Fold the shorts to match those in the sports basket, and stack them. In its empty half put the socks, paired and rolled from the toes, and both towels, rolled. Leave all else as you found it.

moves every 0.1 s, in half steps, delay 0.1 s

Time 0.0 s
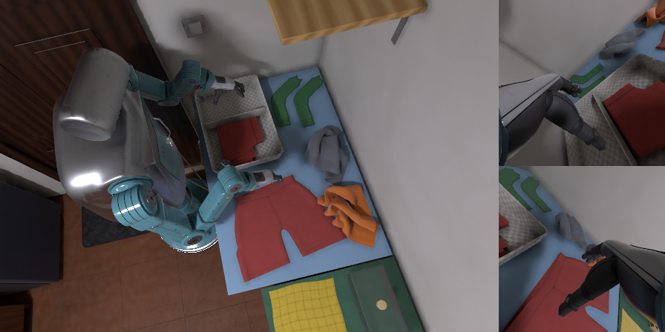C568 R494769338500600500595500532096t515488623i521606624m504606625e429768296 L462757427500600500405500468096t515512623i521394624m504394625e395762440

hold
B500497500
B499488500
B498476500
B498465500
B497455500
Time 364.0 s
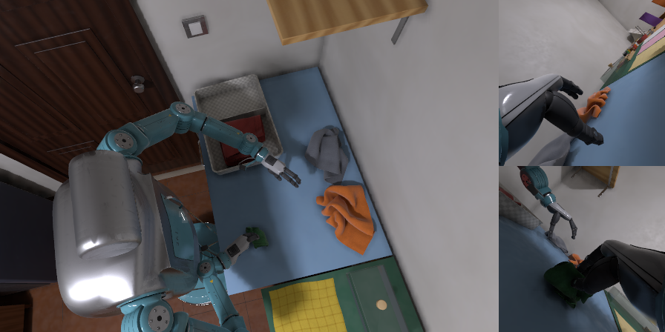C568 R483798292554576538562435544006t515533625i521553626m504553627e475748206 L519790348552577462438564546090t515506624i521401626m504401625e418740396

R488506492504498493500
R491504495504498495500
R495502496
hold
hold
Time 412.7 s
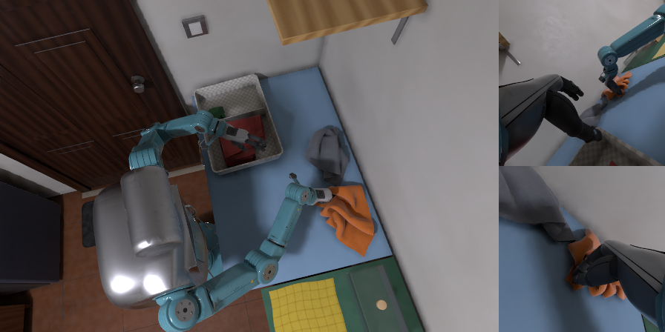C568 R551807332501600500599499511000t515541626i522550626m504550625e491767264 L486767375556582484422558523080t515501625i521406626m504406625e380778399

Rt502522492i498487495m500495497
Rt504531486i497479490m501491495
Rt504529487
hold
hold
R498506499
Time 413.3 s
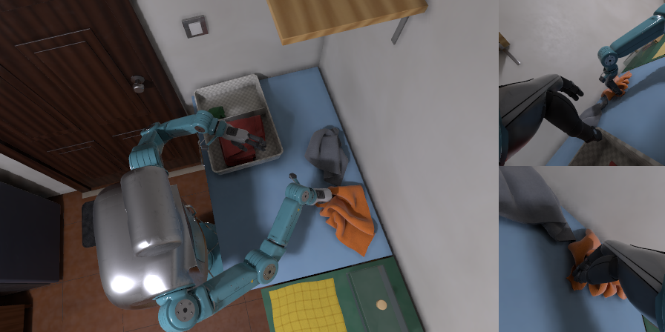C568 R551807332501600500599499511000t514546624i522550626m505547624e491767264 L486767375556582484422558523080t515501625i521406626m504406625e380778399

hold
hold
hold
R500506500
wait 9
R498496499
R497490497500498500500e508496488
R497480497501496498500e517492480
R495470496501496496500e520486477
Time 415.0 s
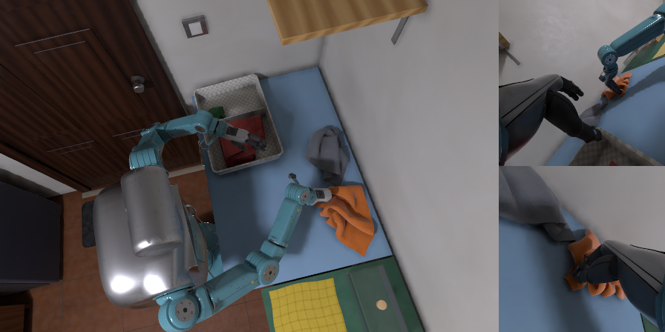C568 R551805331502600500599498513000t514546624i522550626m505546624e493766262 L486767375556582484422558523080t515501625i521406626m504406625e380778399

R495464496501496496500e521484480
R495462496501494498500e516486484
R495464496501494498500e511492487
R495466496501496496500
R497472497501496498500
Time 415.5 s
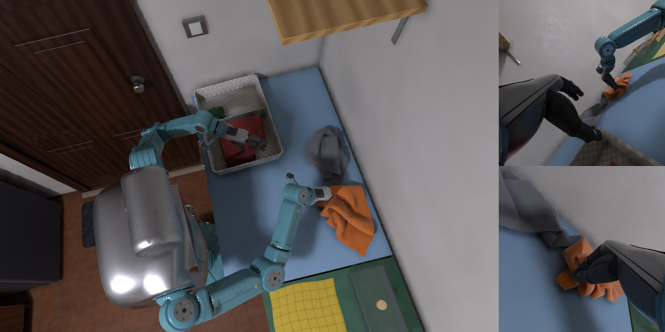C568 R549796330505600501598495517000t514546624i522550626m505546624e497763258 L486767375556582484422558523080t515501625i521406626m504406625e380778399

R498478499501498498500t501497500i499500500m499504501
hold
hold
Rt500502499i500497499
R500500500m500501501
Rt500502499i500498499
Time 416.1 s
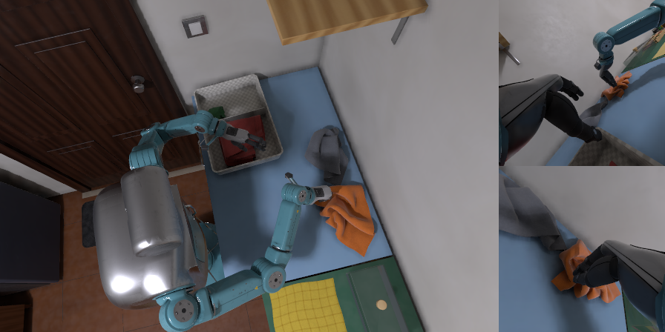C568 R549793330506600502598494518000t514543625i522552626m504550625e497763258 L486767375556582484422558523080t515501625i521406626m504406625e380778399

hold
hold
Ri500498499
Rt500503499
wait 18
R504500501t500502499
R508502501499504502500t500494500i501506501m500508501
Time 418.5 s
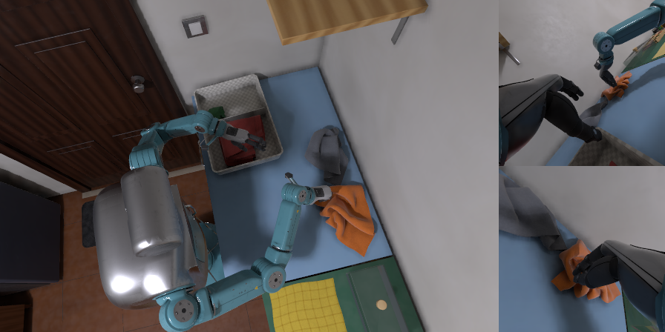C568 R549793330506600502598494518000t514543624i522552626m504549625e497763258 L486767375556582484422558523080t515501625i521406626m504406625e380778399

R512502502499508504500t499476502i502522503m499523503
R515504505499510504500t500468501i502533501m499531501e505478516
R517504506499512504500t500468499i500530499m500529499e507474517
R520504504499512504500i498518497m501518498e505474518
R518504504501512504500t500490499e502476520
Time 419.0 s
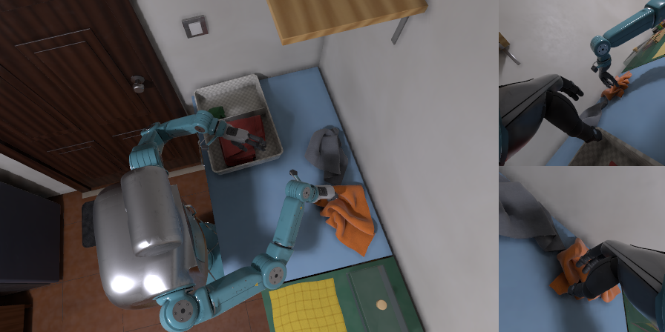C568 R553794331503600500600497509057t514511625i524584627m503582626e498758262 L486767375556582484422558523080t515501625i521406626m504406625e380779399

R518502504501510504500t500497500e500474519
R514502502499508502500i499500500e501478517
R510502503499506502500t501501500i499499500m500501500e500484513
R506502500e503490505
R502502501500502500500
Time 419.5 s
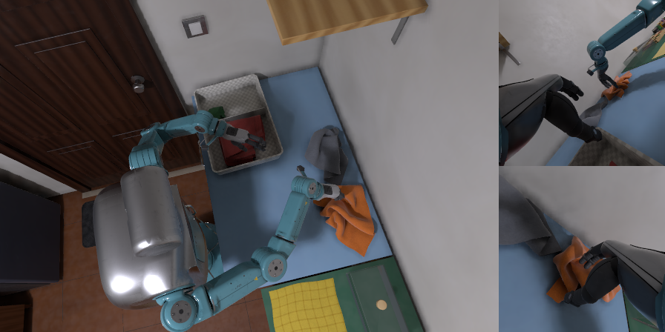C568 R556794332500600500600500502067t514506624i521588625m504587626e498753266 L486767375556582484422558523080t515501625i521406626m504406625e380778399

hold
hold
hold
R500506500
R500514500
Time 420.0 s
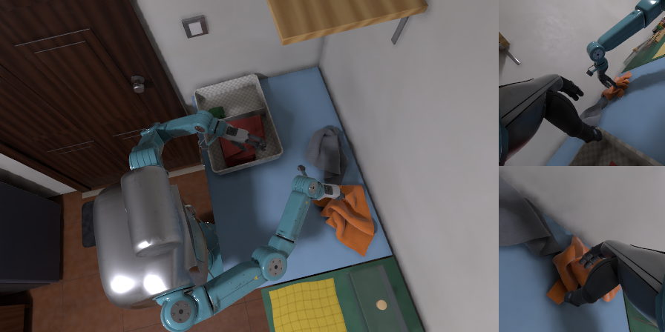C568 R557795332500600500600500501066t515506624i521587625m504587626e498752266 L486767375556582484422558523080t515501625i521406626m504406625e380778399

R500524500e504498495
R500530500e506494494
R503532499e504496495
R502530501e499496497
R500526500
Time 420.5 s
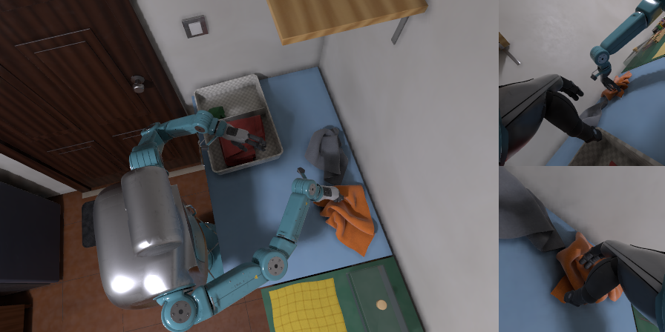C568 R557802332500600500600500501066t515506624i521587625m504587626e499752266 L486767375556582484422558523080t515501625i521406626m504406625e380778399

R500518500
R500512500
hold
hold
hold
Rt500505500i500495500m500495500e503494497
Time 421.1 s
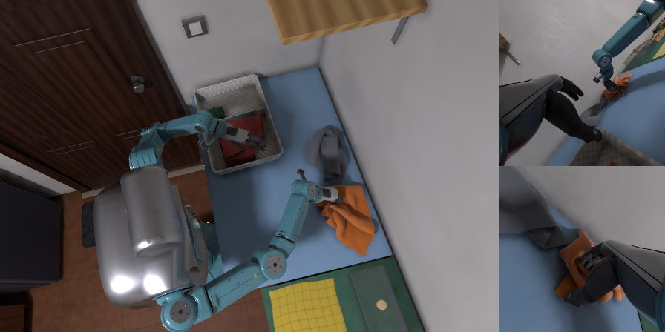C568 R557805332500600500600500501066t515506624i521587625m504587625e498752266 L486767375556582484422558523080t515501625i521406626m504406625e380778399

hold
Rt500505500i500495500m500495500
Rt500505500i500495500m500495500
Ri500495500m500495500
Rt500504500i500495500m500495500
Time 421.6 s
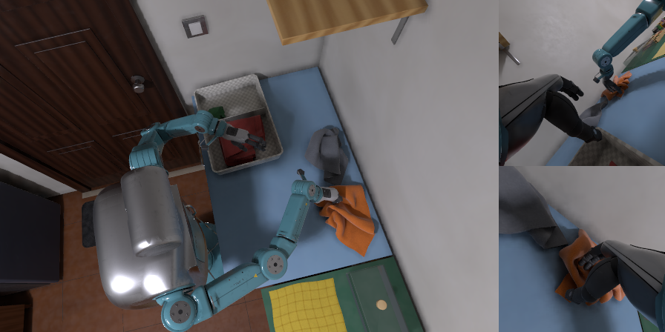C568 R557805332500600500600500501055t515512624i521582625m504583625e499752266 L486767375556582484422558523080t515501625i521406626m504406625e380778399

Rt500504500i500495500m500495500
Rt500504500i500495500m500495500
Rt500504500i500495500m500495500
Rt500504500i500495500m500495500
Rt500504500i500495500m500495500
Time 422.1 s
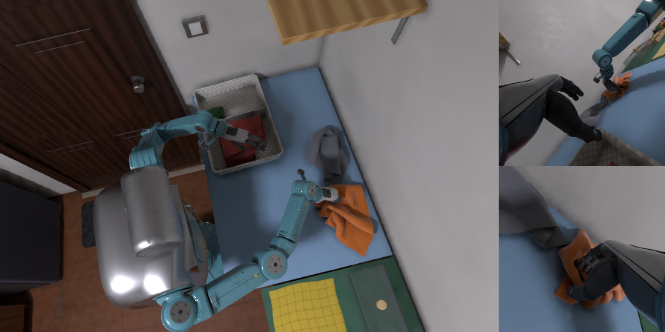C568 R557805332500600500600500501042t515518624i521574625m504575625e499752266 L486767375556582484422558523080t515501625i521406626m504406625e380778399

Rt500504500i500495500m500495500
Rt500504500i500495500m500495500
Rt500504500i500495500m500495500
Rt500504500i500495500m500495500
Rt500504500i500495500m500495500
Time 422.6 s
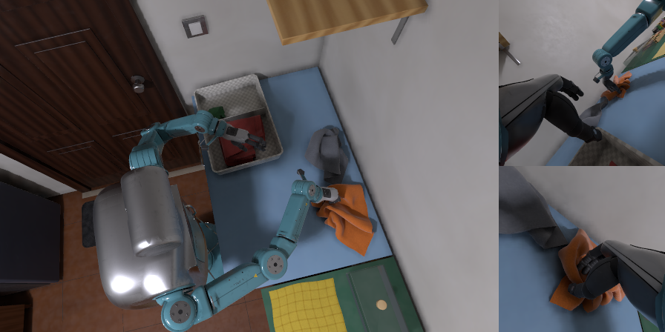C568 R557805332500600500600500501029t516523624i521566626m504569625e499752266 L486767375556582484422558523080t515501625i521406626m504406625e380778399

Rt499505500i500494500m500495500
Rt499505500i500494500m500495500
Rt500505500i500494500m500495500
Rt500505500i500494500m500495500
Rt500505500i500494500m500494500
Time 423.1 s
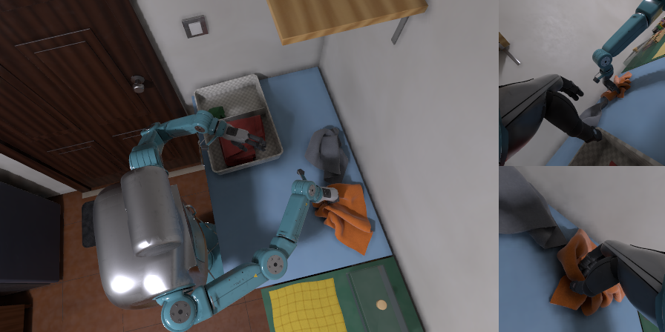C568 R557805332500600500600500501017t515529625i521559626m504563626e499752266 L486767375556582484422558523080t515501625i521406626m504406625e380778399

Rt500506500i500493500m500494500
Rt500506499i500492499m500494499
Rt500507499i500492498m500493499
Rt500507499m500493499
Rt500502499m500493499
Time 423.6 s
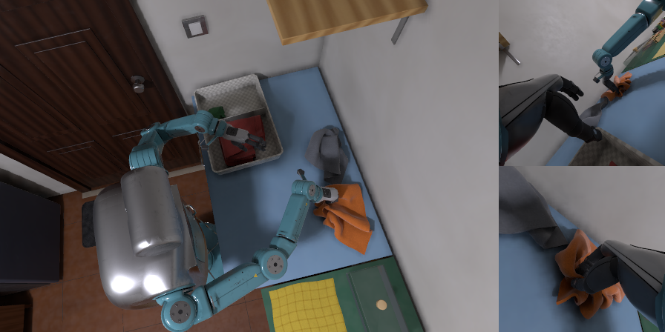C568 R557805332500600500600500501006t515533625i522551626m504557626e499752266 L486767375556582484422558523080t515501625i521406626m504406625e380778399

Rt501508498i499494498m500497498
Rt502518494i498488495m501494496
Rt503528490i497482492m501491495
Rt503530488i497481491m501490495
Re503494497
hold
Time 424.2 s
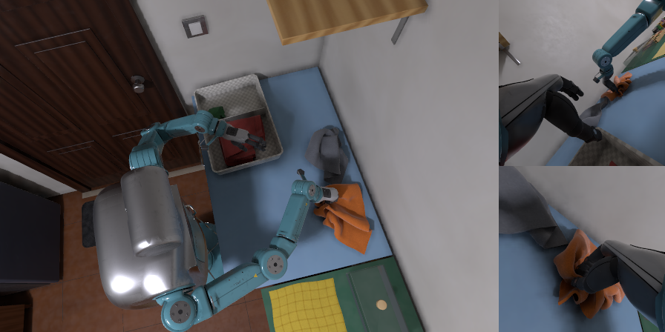C568 R557805332500600500600500501002t515534625i522549625m505554625e499751266 L486767375556582484422558523080t515501625i521406626m504406625e380778399

R502502501
Re500492500
hold
Re505490497
hold
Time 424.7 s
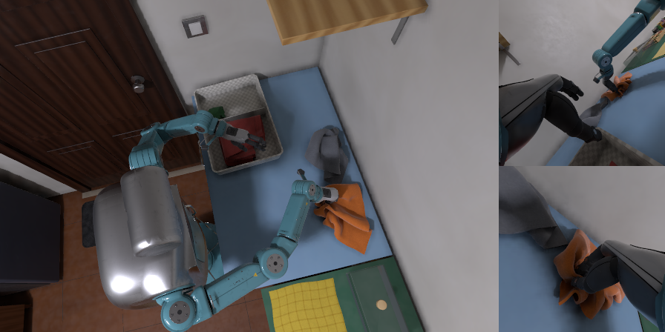C568 R557805332500600500600500501002t515535625i522549625m505554625e499750266 L486767375556582484422558523080t515501625i521406626m504406625e380778399

hold
Re503490499
R502502501
hold
hold
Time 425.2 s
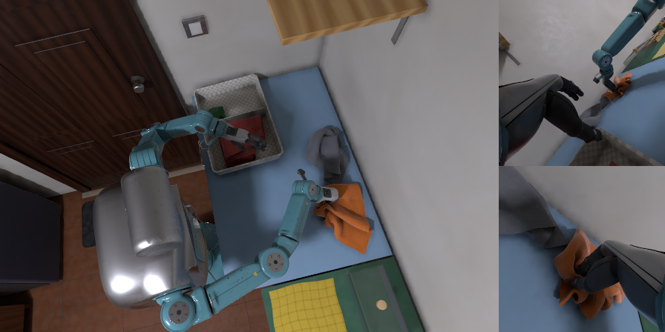C568 R557805332500600500600500501002t515535625i522549625m505554625e500747266 L486767375556582484422558523080t515501625i521406626m504406625e380778399

hold
hold
hold
R502504501
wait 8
R498494499
R499486497
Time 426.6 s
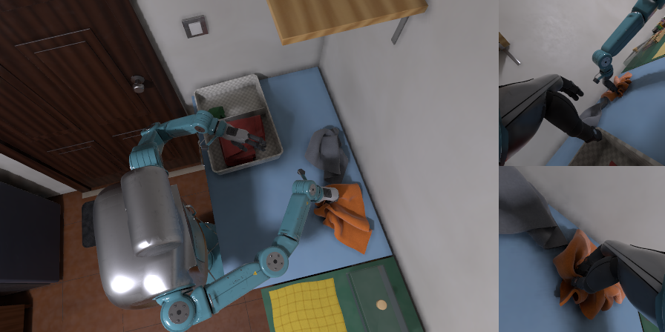C568 R557805332500600500600500501002t515535625i522549625m505554625e500748266 L486767375556582484422558523080t515501625i521406626m504406625e380779399

R497478497
R496470494i496481491m500490495
R494466494502500501500e512482481
R494466494e512480483
R495472496t503529488
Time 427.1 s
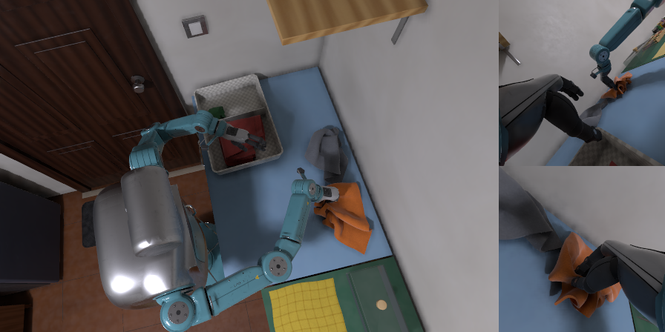C568 R556798331500600501600500501002t515534625i522549625m504554625e503745263 L486767375556582484422558523080t515501625i521406626m504406625e380778399

R496482499
R498490499
hold
hold
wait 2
R494486494501498498500
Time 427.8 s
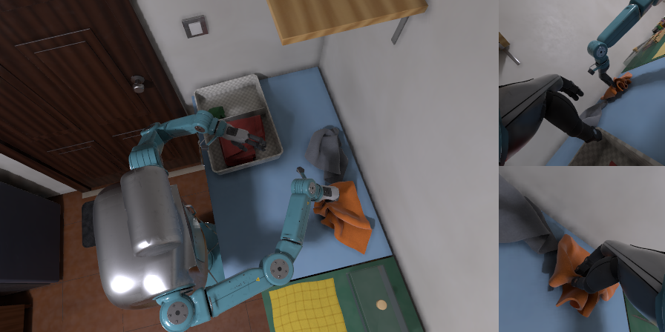C568 R555795330500600501600500501002t515535625i522549625m504554625e504743261 L486767375556582484422558523080t515501625i521406626m504406625e380778398

R485470487500494494500
R476454478501490492500
R467448471501486492500
R462450467499484491500
R459456466499484491500e517482440
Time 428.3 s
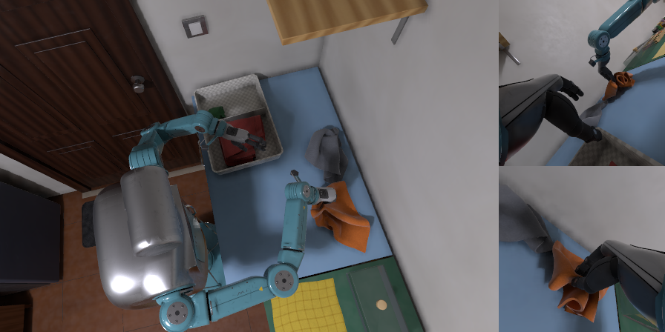C568 R550785325506600501599494510001t515535625i522549625m504553625e508740248 L486767375556582484422558523080t515501625i521406626m504406625e380778398

R455464464501480492500e514484435
R451470461502476494500
R448472458501474496500
R446476458501472496500
R443480456502472494500
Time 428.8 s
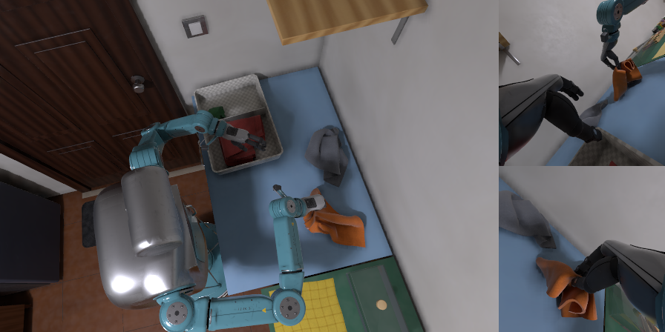C568 R539777316512599504595487527001t515535625i522549625m504553625e511738234 L486767375556582484422558523080t515501625i521406626m504406625e380779399

R441486456500474494500
R449492463499480496500e494494446
R462496473501484498500e494492460
R480498485
hold
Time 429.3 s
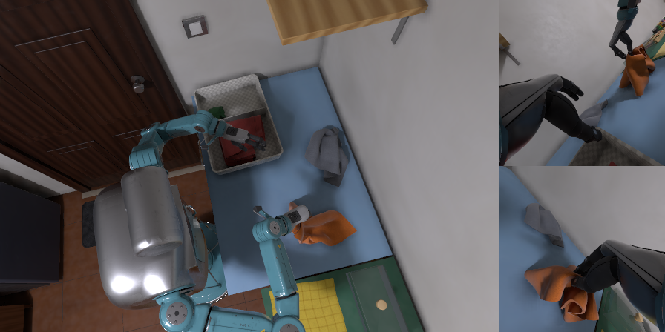C568 R526773306516598509587482546001t516535625i522549625m504552625e510737218 L486767375556582484422558523080t515501625i521406626m504406625e380778399

hold
hold
L500500500
R500496500e497510501
R500490500e493516502 L500502500e497492495
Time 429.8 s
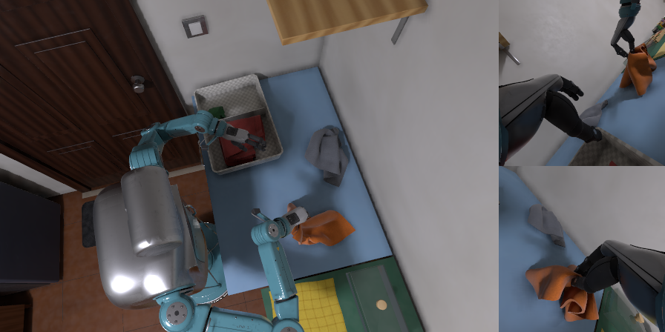C568 R525773306515598509587482546001t516535625i522549625m504552625e510737218 L486767375556582484422558523080t515501625i521406626m504406625e380778399

R500484500e489514503 Le492488491
R498478499e489506503 L500502500e491484489
R498472499e487498502 Le490482486
R500468500e484492503 Le488480484
R500464500501500498500e484488503 Le487476483
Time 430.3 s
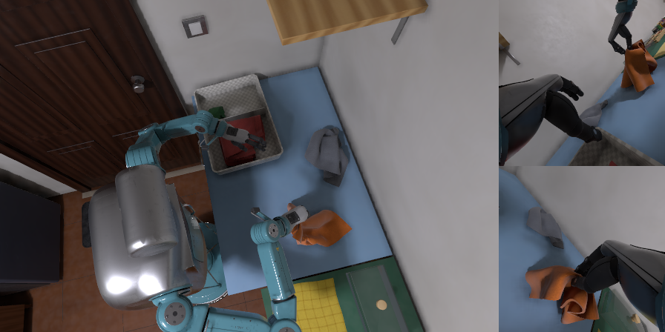C568 R525767306515598509587482546001t516535625i522549625m504552625e506739218 L486767375556582484422558523080t515501625i521406626m504406625e377774395

R500462500e484484503 Le487472483
R500460500e484480505 Le487470483
R500458500e484478505 Le487468483
R500456500e484478505 Le488468486
R500456500e486476506 Le490468486
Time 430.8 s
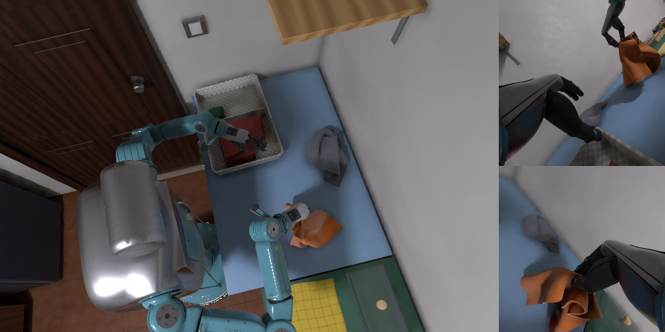C568 R525758306516598509587482546001t516535625i522549625m504552625e503735219 L486767375556582484422558523080t515501625i521406626m504406625e374768392

R500458500e486476506 Le490468486
R500458500e485476508 Le492466487
R500460500e483476507 Le492466487
R500464500e484476505 Le494464487
R502466501e484476505 Le493464489
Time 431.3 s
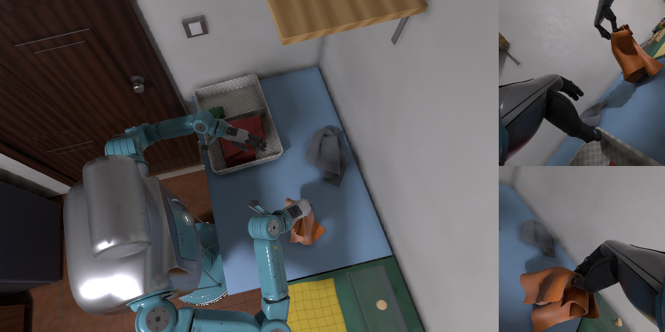C568 R525746306516598509587482546001t516535625i522549625m504552625e499728221 L486767375556582484422558523080t515501625i521406626m504406625e372759388

R500470500e486482506 L500498500e495470490
R500476500e487490506 Le496476492
R500482500e489496507 Le497482495
R502486501e491502510
R500492500e493508510 L500498500
